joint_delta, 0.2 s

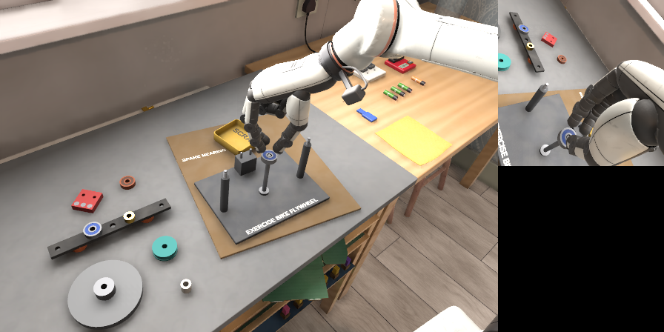R joints -6 -6 107 10 59 -62, 565 141 158, 0 0 -100, 75 66 0, 10, tips 22 52 176, 33 83 178, 9 83 177, -14 57 93, -30 56 84. Torso joints 291. Base. Camera 125 488 641, 59 -40 -70, -50 -86 7

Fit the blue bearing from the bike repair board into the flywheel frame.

R500501507505492499503t500497501i500499500m500501501r500500500l500500500 B500500500
